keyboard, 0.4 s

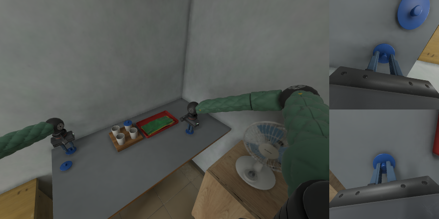R 198 721 733, -1 100 0, -58 0 81, 14. L -625 717 552, 0 100 0, -81 0 -58, 29. Base. Camera 744, 0 58 81, 100 0 0

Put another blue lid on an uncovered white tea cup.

R> x4 L> a1 f3 x6
